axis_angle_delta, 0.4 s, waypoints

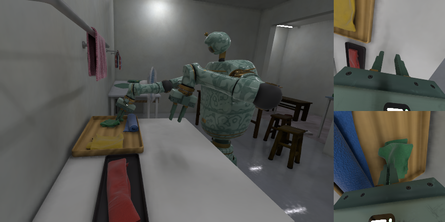R 706 -42 40, 47 3 -88, 88 1 48, 5. L 445 309 152, 26 -7 -96, -96 -1 -26, 31. Base. Camera 661 1030 386, -23 -94 -26, -97 22 6

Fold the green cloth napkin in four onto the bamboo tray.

right position: 0.2 0.1 -0.9; rotation: -0.25 0.97 -0.02 0.5; gripper: 2.0
left position: 0.0 0.0 0.0
base: 0.0 0.0 0.0
